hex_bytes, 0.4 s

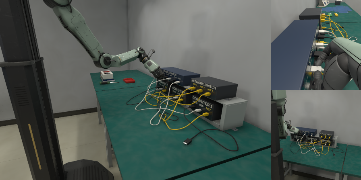R 203 261 1159, 59 80 14, 16 5 -99, 0, tips 17 43 127, 24 71 132, 8 54 76, -13 52 68. Base. Camera 1211, -1 30 95, 100 2 0

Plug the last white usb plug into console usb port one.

7BD81C7C476C80876EEDE7DD6718C97B39978DB8007F488A8007D5893804800800
